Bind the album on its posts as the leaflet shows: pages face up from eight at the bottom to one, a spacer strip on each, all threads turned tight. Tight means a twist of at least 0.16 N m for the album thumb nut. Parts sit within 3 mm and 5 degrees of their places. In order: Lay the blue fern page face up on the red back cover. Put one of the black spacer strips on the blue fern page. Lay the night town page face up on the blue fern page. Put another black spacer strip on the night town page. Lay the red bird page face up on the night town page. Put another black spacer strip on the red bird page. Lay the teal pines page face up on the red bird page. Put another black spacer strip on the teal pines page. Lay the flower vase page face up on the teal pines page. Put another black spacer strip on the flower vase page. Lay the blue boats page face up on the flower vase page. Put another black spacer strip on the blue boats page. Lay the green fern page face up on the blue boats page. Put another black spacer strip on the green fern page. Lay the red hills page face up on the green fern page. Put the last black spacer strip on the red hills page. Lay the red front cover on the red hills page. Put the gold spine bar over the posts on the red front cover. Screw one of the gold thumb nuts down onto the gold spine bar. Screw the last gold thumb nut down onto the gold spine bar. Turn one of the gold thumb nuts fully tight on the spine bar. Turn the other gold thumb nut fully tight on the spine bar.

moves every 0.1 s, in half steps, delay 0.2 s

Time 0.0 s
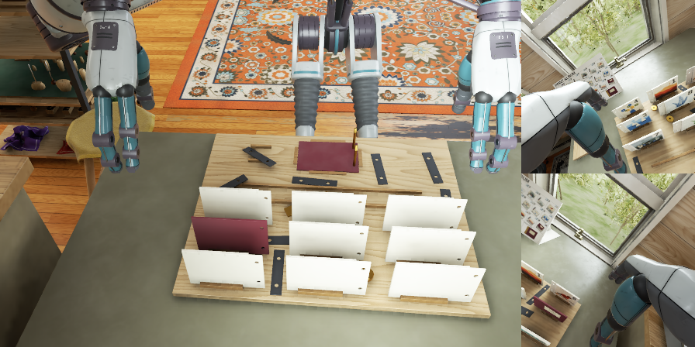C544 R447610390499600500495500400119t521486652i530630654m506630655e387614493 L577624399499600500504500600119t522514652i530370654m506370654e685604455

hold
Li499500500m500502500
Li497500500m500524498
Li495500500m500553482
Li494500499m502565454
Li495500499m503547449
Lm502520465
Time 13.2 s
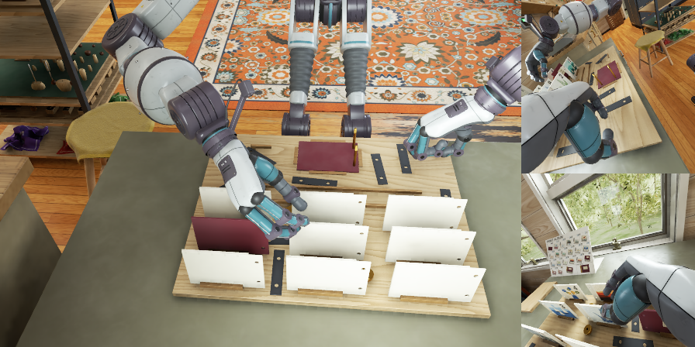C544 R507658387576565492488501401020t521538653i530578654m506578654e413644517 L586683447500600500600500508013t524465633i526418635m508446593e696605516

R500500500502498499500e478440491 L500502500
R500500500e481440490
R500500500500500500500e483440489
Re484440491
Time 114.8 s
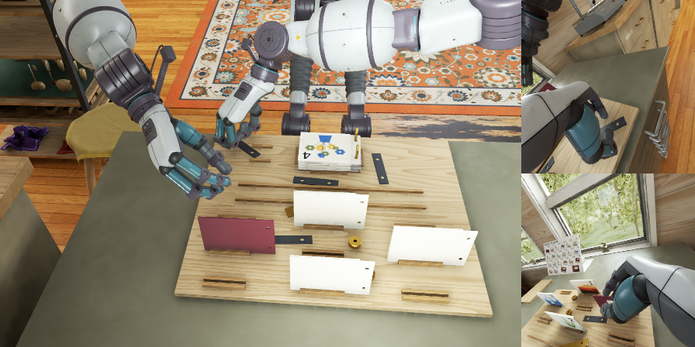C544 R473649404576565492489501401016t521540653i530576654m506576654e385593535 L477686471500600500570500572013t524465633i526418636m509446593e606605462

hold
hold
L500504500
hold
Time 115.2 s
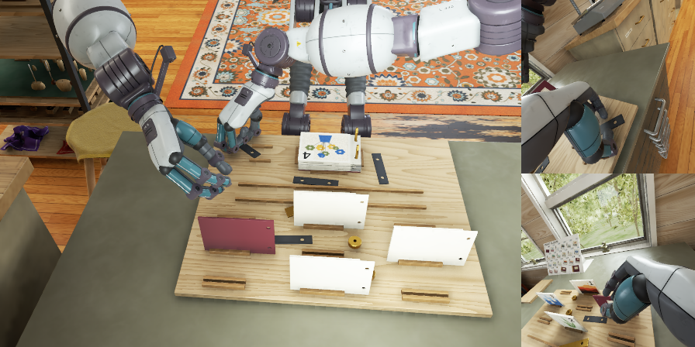C544 R473649404576565492489501401016t521540653i530576654m506576654e385593535 L477688470499600500570500572013t524465633i526419635m509446593e606607462

hold
Li500499501
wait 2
Lt500497500i500503501
L500502500t500495500i500504501
Li500505501
L503502501i501505500
L503502501i501505500
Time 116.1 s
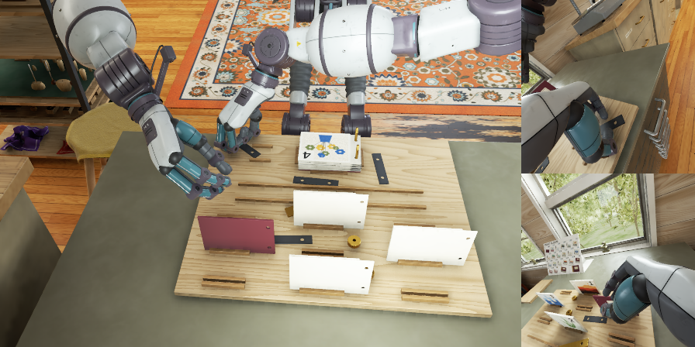C544 R473649404576565492489501401016t521540653i530576654m506576654e385593535 L477688470499600500570500572009t524463634i526421635m509446593e606607462

Lt500498500i501505500
Lt500500499i500501499
Lt500497498i500504498m500500497
L500492500t501493496i501506496m500501496e499488498
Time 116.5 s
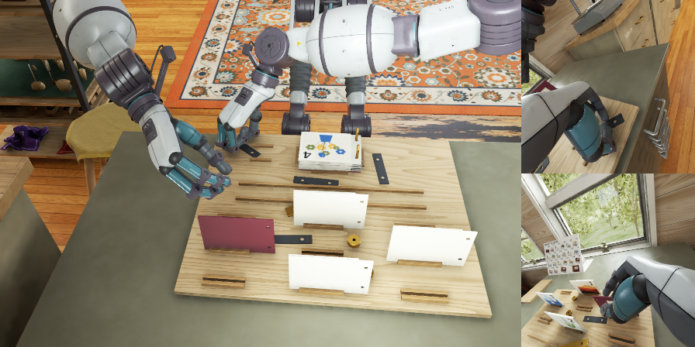C544 R473649404576565492489501401016t521540653i530576654m506576654e385593535 L477688470499600500570500572005t524461634i527425636m509446593e606607462

L502474499i501507497m500501496e501476497
L516454496500506500500t501491497i502509497m500500496e523462498
L538442493500514500500m500500496e551450501
L564440488500522500500t501491496m500500496e581440507
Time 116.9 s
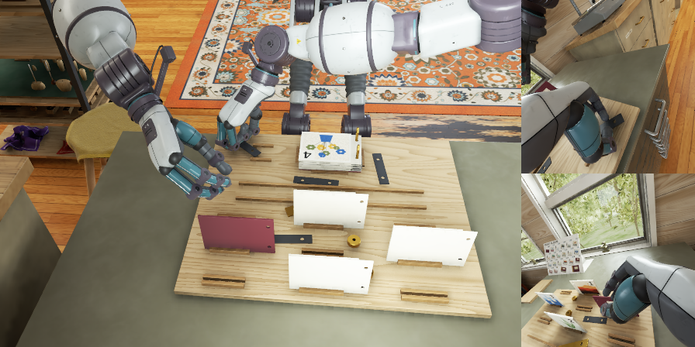C544 R473649404576565492489501401016t521540653i530576654m506576654e385593535 L477686470499600500570500572005t524461633i527425635m509446589e606605462

L586446484502530499500i501508496m500500496e611440517
L599456481502536499500e623440528
L606466481502538499500m500500496e622442537
L608478482502540499500e620442544
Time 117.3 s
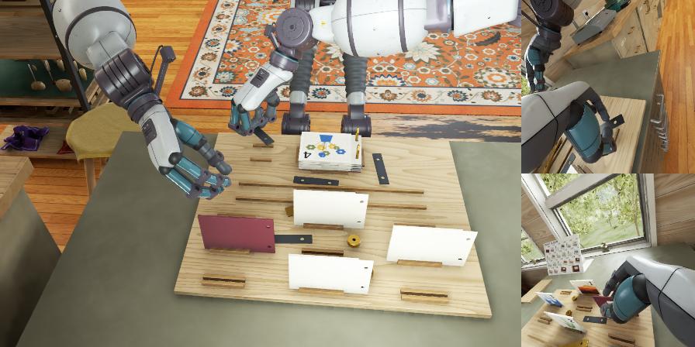C544 R473649404576565492489501401016t521540653i530576654m506576654e385593535 L490674468500600500580500560005t524461634i527426636m509446584e623593464

L610488479502540499500e611446549
L608498480504540499500t501490496i501510495m500498498e594456549
L603500480503538501500e582466549
L599500481503536501500e577482549
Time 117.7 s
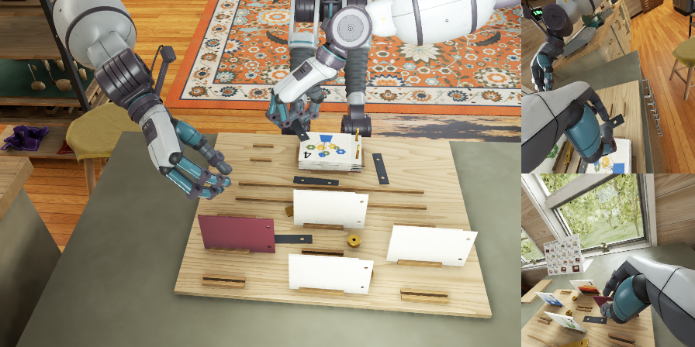C544 R473650404576565493489501401016t521540653i530576654m506576654e385593535 L513669464500600499594500534005t524461634i527426636m509446580e648582473

L597498480502534499500
L588502483504532499500
L566502489502526499500
L542502493502516499500
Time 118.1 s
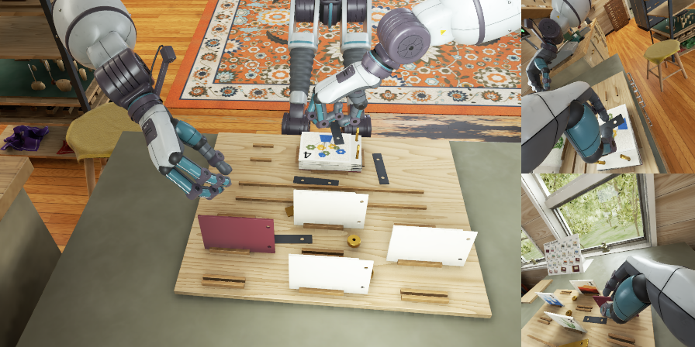C544 R473650404576565493489501401016t521540653i530576654m506576654e385593535 L534669460499600499600501508006t524461634i527426636m509444579e665578483

L520502497
L504500499501502497500
hold
L499500498
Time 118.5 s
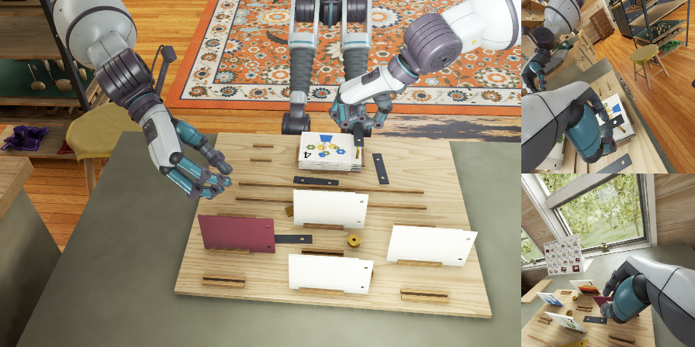C544 R473649404576565492489501401016t521540653i530576654m506576654e385593535 L544669458499600500600501495006t524461634i527426636m509444579e673583489

hold
hold
hold
hold
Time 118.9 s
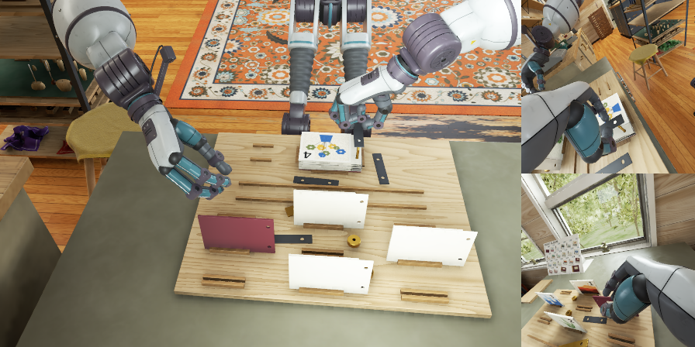C544 R473649404576565492489501401016t521540653i530576654m506576654e385593535 L544669458500600500600500495006t524461634i527426636m509444579e672583488

L500500500498502505500
L502502499495504508500
L502506499494504506500e509504507
L500510500
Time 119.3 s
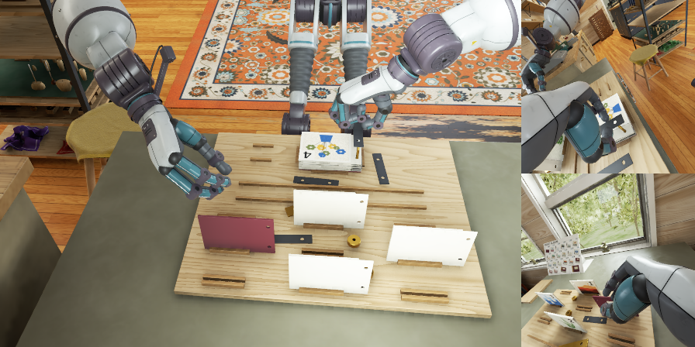C544 R473649404576565492489501401016t521540653i530576654m506576654e385593535 L544669458498600499600502494006t524461634i527426636m509444579e673583489

L498512501500500500500
L500514500
L500512500
L500510500
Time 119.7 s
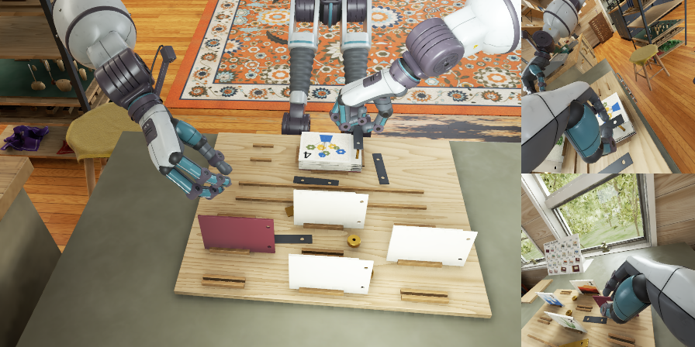C544 R473650404576565492489501401016t521540653i530576654m506576654e385593535 L544671458496600497600504493006t524461634i527426636m509444579e674584490

L500510500
L500514500
hold
hold
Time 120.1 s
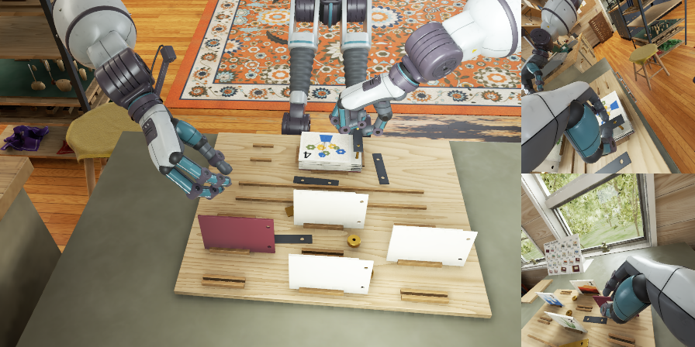C544 R473649404576565492489501401016t521540653i530576654m506576654e385593535 L544674458496600497600504493006t524462634i527426636m509444579e674585489

hold
hold
hold
hold
hold
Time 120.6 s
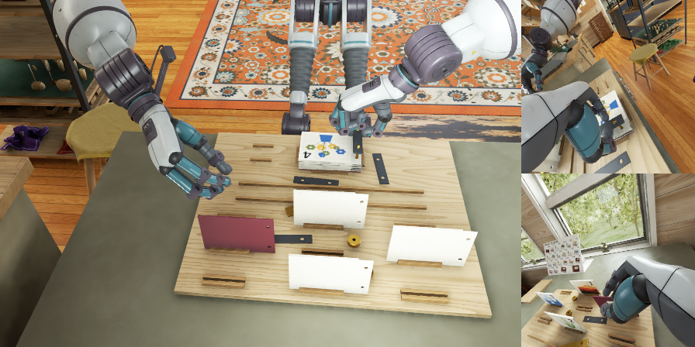C544 R473649404576565492489501401016t521540653i530576654m506576654e385593535 L544674458496600497600504493006t524462634i527426636m509444579e673586489

L500514500
L500528500503502501500
L498534501504502501500
L498528501e494512494
L500518500e494506496
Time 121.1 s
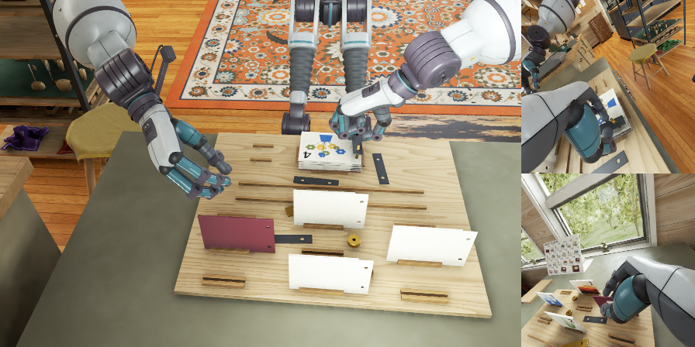C544 R473649404576565492489501401016t521540653i530576654m506576654e385593535 L544678458495600499600504492006t524462634i527426636m509444579e673588489

L500506500501500502500t501489495i502508496e500500500
Le500496500
hold
hold
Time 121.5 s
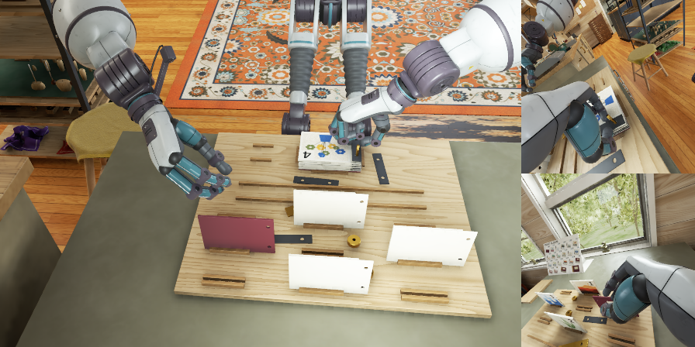C544 R473649404576565492489501401016t521540653i530576654m506576654e385593535 L544681458495600500600505492006t524462634i527427636m509444579e672590488

R527502492t500498500i500502500m500502500 Lt500492496i501506497
R556506484e521480463 Lt500497499i500502499
R584508478e536468440 Lt500501500i500499500
R597510473e545460431 L500500500e497502499
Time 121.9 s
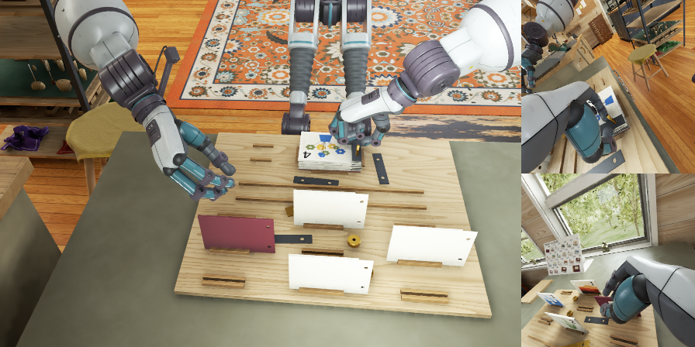C544 R477650403576565492489501401018t521539653i530577654m506577654e385593533 L544681458495600500600505492006t525462634i527427636m509444579e672589488

R605510473e555452423 Li500498500e500506500
R607514472e556472426 L501500502t500502500i500497500m500500501
R606506470e556508431 L500482500t500504500i499493500m500501506
R605512473500502500500e551532441 L502466499t500504499i499493499m500500507
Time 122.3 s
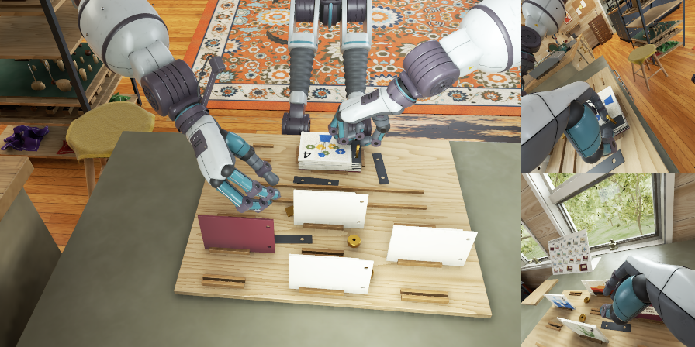C544 R497652397576565493490501401020t521538653i530578654m506578654e395585519 L544681458495600500600505492007t525463634i527425636m509444579e672590488

R604510471 L511448496501502497500t500502499m500500507
R606508470 L527436492t500500499m500500507
R607512472 L555444488501502497500m500501506
R607510472499502498500 L581456481501502496500m500501505e552486549
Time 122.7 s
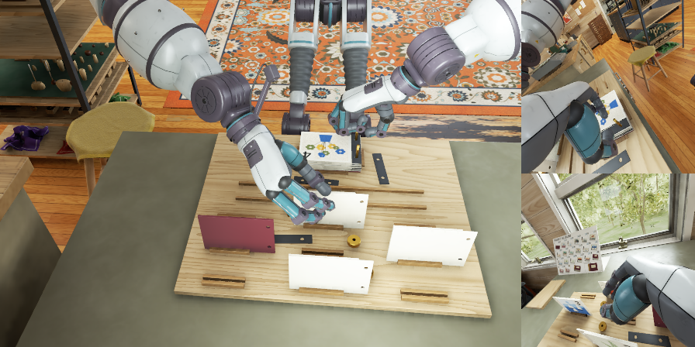C544 R520654391576565492489501401020t521538653i530578654m506578654e407589505 L545672458496600500600504491014t524466633i526418635m509445587e674586489

R601510472 L592468479501502496500e551490552
R591510476 L588474479501502496500e542494546
R570510481 L569482484501502496500e535498538
R548502485e537514478 L548482487e521496524
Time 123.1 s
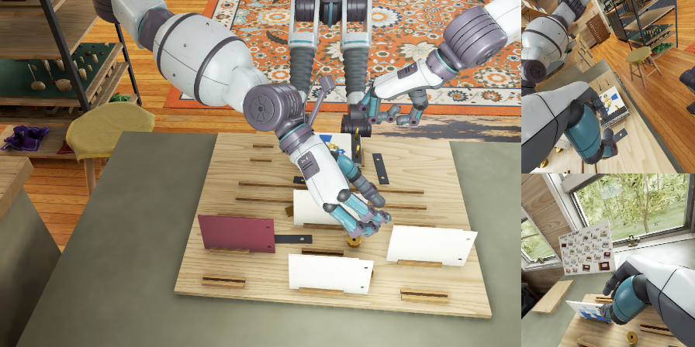C544 R543656385576565492489501401020t521538653i530578655m506578654e421598494 L563664454498600500599502490013t524466633i526418635m509446593e684584499

R523502494e519506489 L523492494
Re506504498 L508498497501500497500
hold
hold
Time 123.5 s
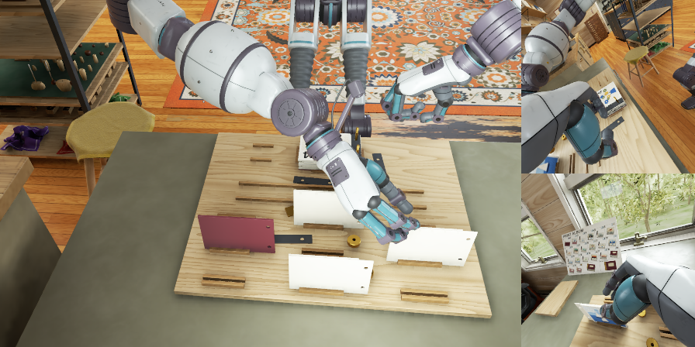C544 R552657383576565492488501401020t521538653i530578654m506578654e429602489 L572661452499600500599501489013t524466633i526418635m509446593e689583506

R500502500
hold
hold
hold
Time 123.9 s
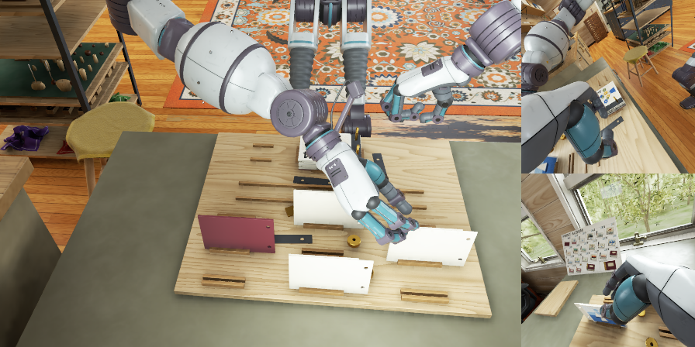C544 R552657383576564491488501401020t521538653i530578654m506578654e429602489 L572661452500600500599500489013t524466633i526418635m509446593e689583505

R500522500
R501544502
R501552502
R500542500
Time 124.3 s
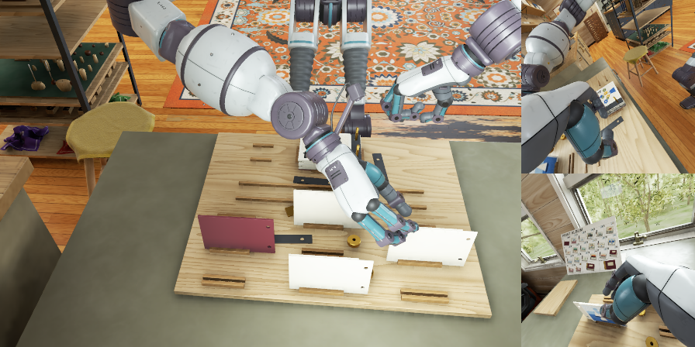C544 R552660383576565491488501401020t521538653i530578654m506578654e430603489 L572661452500600500599500489013t524466633i526418635m509446593e689583505

R500524500
R500508500
hold
hold
